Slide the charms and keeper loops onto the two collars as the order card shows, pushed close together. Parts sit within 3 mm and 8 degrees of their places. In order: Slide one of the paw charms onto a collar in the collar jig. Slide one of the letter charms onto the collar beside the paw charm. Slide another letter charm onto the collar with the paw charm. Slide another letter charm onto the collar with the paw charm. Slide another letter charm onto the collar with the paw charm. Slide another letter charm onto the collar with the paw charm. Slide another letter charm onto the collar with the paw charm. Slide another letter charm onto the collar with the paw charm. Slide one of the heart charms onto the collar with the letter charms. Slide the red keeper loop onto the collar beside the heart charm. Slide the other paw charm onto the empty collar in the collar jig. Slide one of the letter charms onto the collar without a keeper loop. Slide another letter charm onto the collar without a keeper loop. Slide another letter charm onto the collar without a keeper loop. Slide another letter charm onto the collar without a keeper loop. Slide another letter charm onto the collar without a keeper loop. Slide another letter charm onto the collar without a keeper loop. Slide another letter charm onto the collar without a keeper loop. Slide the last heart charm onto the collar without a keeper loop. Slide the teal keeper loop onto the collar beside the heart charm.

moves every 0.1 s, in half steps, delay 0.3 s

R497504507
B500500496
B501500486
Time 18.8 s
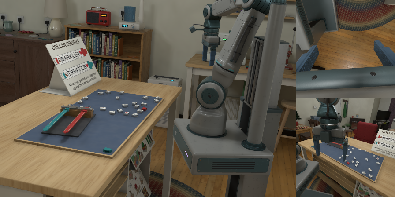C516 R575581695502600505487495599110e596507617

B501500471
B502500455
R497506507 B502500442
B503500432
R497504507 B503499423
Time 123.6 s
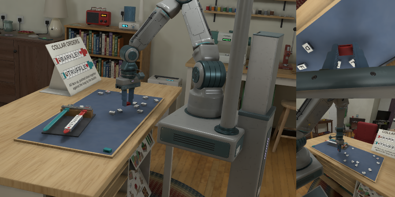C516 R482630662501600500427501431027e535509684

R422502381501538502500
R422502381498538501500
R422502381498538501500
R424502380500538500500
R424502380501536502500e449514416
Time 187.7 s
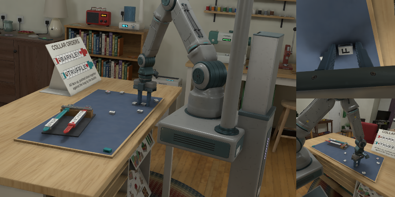C516 R503646717500600500586500448038e525514683

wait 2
R495470493500498500490
R487436482500494500500
R468422454500478500500
R447440425499458498500
R430466403499434498500
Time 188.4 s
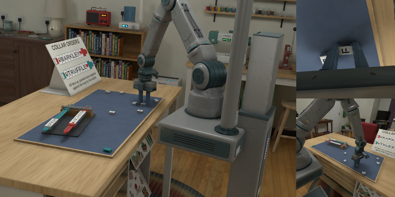C516 R503644717500600500586500448027e526512682

R422484391497418500500e515466445
R420496385497410500500e510474454
R418500386498408501500
R417502385500406500500
R417504385500406500500
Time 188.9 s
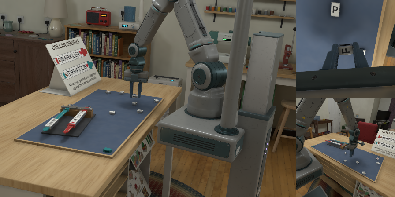C516 R488630695500600500600500497027e526503667

R417504385497406500500
R418504386497408500500
R418502386497408500500
R417502385500408500500e476504473
R419502384500406500500
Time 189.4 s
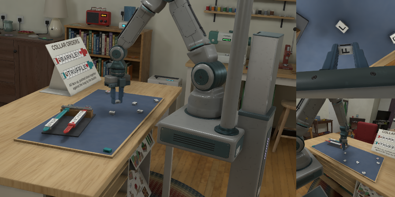C516 R468630665500600500570500571027e516505660

R419504384498406501500
R417504385498406501500
R416502383500408500500
R416502383500408500500
R417502382500406500500
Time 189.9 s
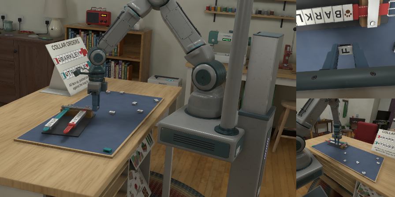C516 R448630636500600500496500600027e502514657

R419504384499406498500
R417504382499406498500e448552453
R416504383498410501500e449556445
R417506385498416501500e456558433
R427516395498434501500e463556426
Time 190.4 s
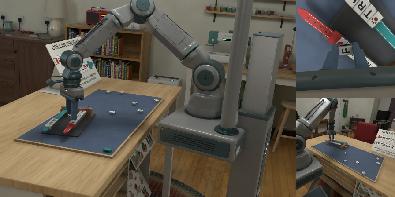C516 R427630607501600500424501566027e485530648

R439530413500456500500e472548429
R462536456501478502500e487524458
R484532494500492503500
R495520518
R499508523
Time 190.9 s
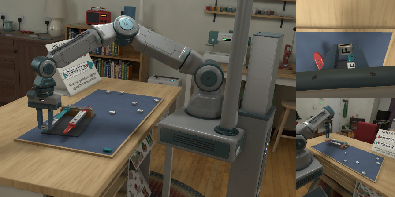C516 R410634581501600500401501514027e473550632

R500504522
R500504522
R497502517
hold
hold
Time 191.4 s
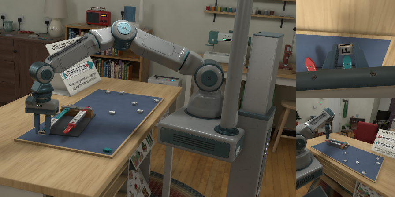C516 R410637585500600500401500512027e474549636

hold
hold
R498504514
R501504529
R502502548
R502502555
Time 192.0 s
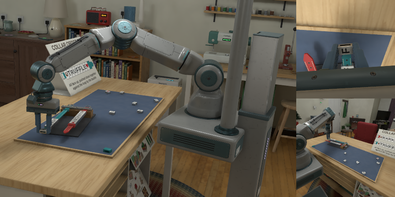C516 R410637587500600500401500513027e474549636

R500502546
R499502530502500499511
R498502514
hold
hold
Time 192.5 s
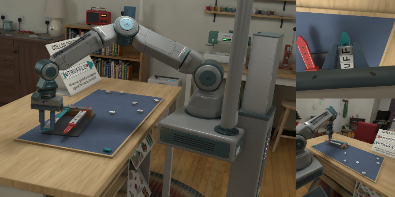C516 R411637597500600500401500513027e476546643

hold
hold
R497460502499504498500
R499420508497512500500
R505406518498530501500e545416515
R516432530500546500504
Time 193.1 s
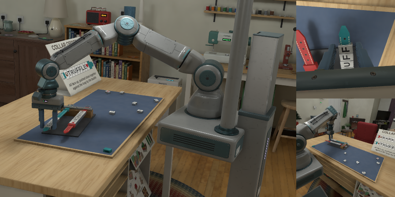C516 R412637599500600501401500513038e476546644

R529464553500568500500
R544488574500584500500
R559500591500598500500
R565502596500606500500
R566502598500610500500e585412521
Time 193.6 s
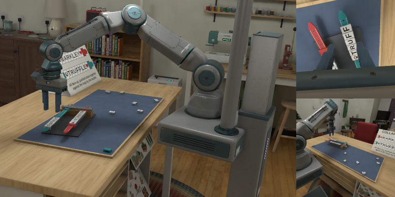C516 R415620604500600500409500542042e483533648

R566502598500610500500
R564504599499608498500
R566502598500608500500
R566502598500610500500
R566500598500610500500
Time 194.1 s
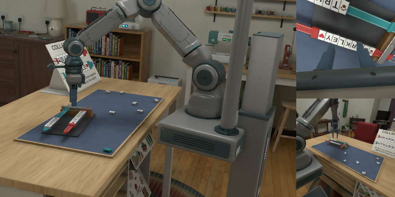C516 R434620630500600500487500599042e502514656

R564502599500608500500
R563504597500608500500
R565512596500608500500e560462495
R563526593500608500500e549472500
R555552581500600497500
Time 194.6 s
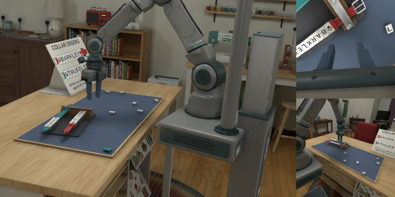C516 R450620653500600500567500575042e512506656

R541572566502588499500
R524580542500560500500
R512572524500532500500
R501546509
R497520502
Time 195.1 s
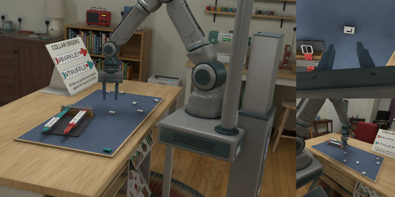C516 R465631675500600500599500489042e513507661

hold
hold
hold
hold
hold
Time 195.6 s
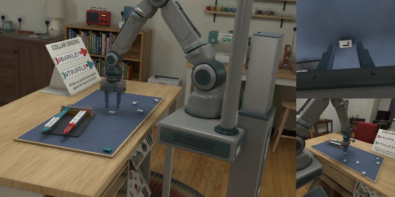C516 R466638676500600500598500481042e510510662

R498502504
hold
hold
hold
R498518501500502500500
R498534501
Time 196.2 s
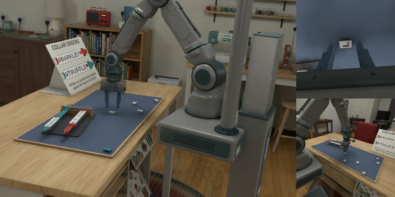C516 R467638677500600500598500481042e510510662

R496540501
R496534501
R497524502
R498516501
hold
hold
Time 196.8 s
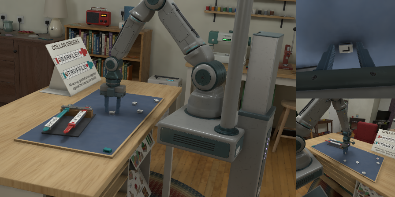C516 R466645677500600500598500480042e506514664

hold
R498506501500500500478
hold
hold
hold
hold
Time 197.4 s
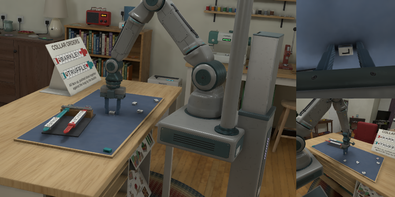C516 R466646677499600500598501480034e506514664

hold
R494470495499496498490
R489438484499488498500
R473426458500464500500
R457442428500436500500
R440464408499412498500
R435482397499398498500e506486474
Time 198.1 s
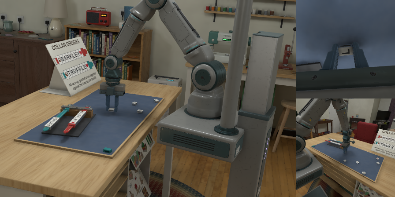C516 R466640675500600500599500483027e509511662

R433496391499390498500e493496480
R430502390500388500500e485502479
R430502390500388500500
R430502390500390500500
R430502390497390500500
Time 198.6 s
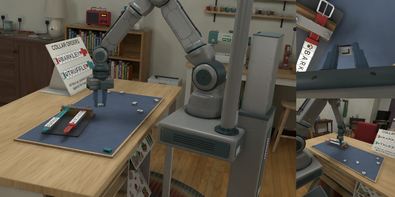C516 R453630653500600500583500555027e508509656

R432504389497390500500
R432504389500388500500
R432504389500388500500e462536470
R432502389500388500500e458542468
R430504390499390498500
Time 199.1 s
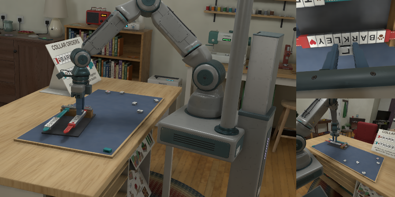C516 R434630622500600500492500600027e493522651

R431502387498390501500
R432508389498394501500
R438518401500412500500
R449530421500438500500
R469534456500466500500
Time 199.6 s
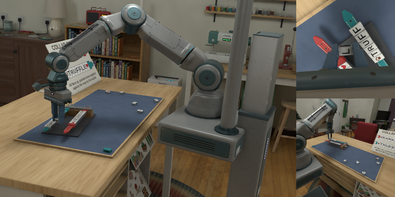C516 R419630597501600500418500557027e481536644

R487530495498486501500
R497520519
R500510524
R500504522
R499502520
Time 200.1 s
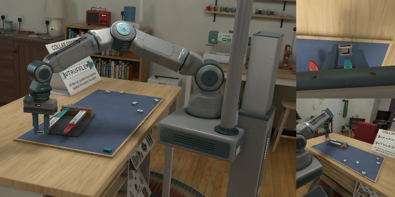C516 R410636581500600500401500513027e473551633

R498502514
hold
hold
hold
hold
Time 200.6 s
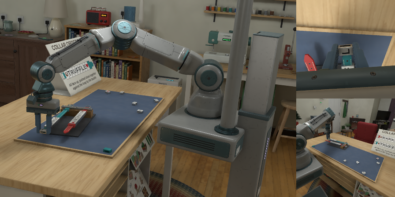C516 R410637586500600500401500513027e474549637

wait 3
R496502512
R498502528e514470524
R500502549e518466539
R501502558
R500502546
R501502529502500499511
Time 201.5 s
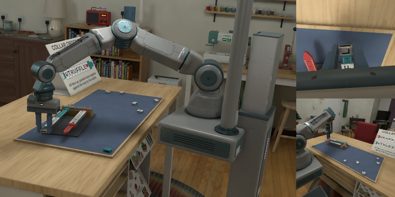C516 R411637590500600500401500513027e474549641

R498502511
R496502505
hold
hold
R496504501
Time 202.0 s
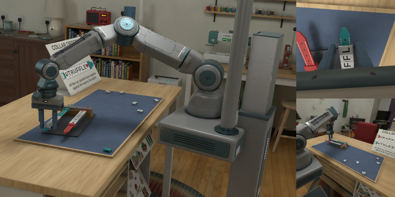C516 R412637598500600500401500513038e476547645

hold
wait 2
R497458502498502501500
R499416508498506501500
R507404520500514500500
R519434531499524498504
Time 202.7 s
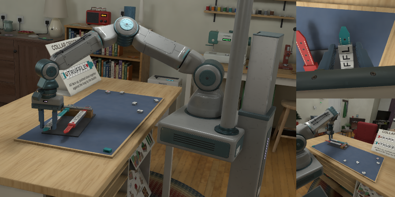C516 R412635598500600500401500513038e476546645

R538468554499542498500e556422539
R555488579500560500500e570414551
R572500599500578500500
R578502604500590500500
R581502609500596500500
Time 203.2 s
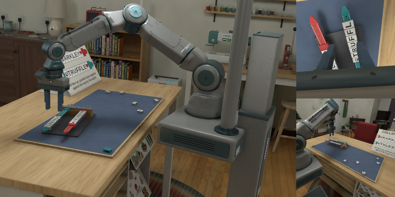C516 R419619609500600500409500540042e486531653

R581502609499598498500
R580502608499598498500
R580502608499596498500
R582502606502596499500e597430498
R583502608502596499500
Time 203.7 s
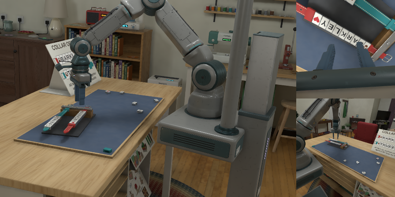C516 R438620633500600500459500591042e501516660

R580502608500596500500
R580502608500596500500
R580502608500596500500
R580502608500596500500
R580502608500596500500
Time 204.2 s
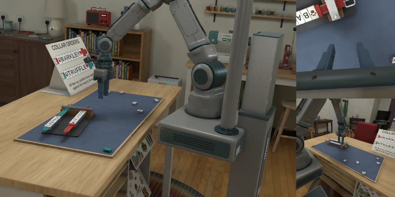C516 R460620660500600500541500591042e519504663

R580502608499596498500
R580502608502596499500
R580502608502596499500
R582504606500596500500e553484502
R581504609500596500500e549488507
